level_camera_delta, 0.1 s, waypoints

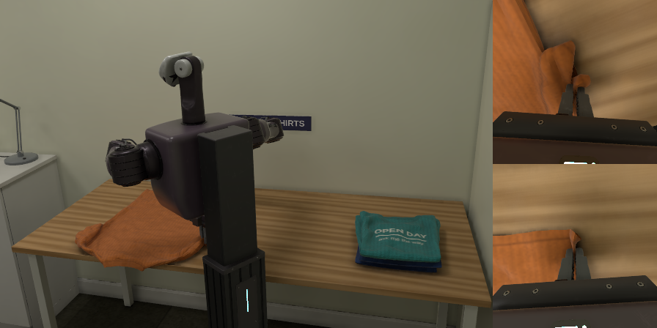R -137 918 2146, 8 96 28, 96 0 -28, 3. L -201 908 1712, 0 100 1, 76 1 -66, 5. Base. Camera 938, -2 33 94, 100 5 0

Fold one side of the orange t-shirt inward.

R493483501500499500497 L483460501500486500495 B500500500
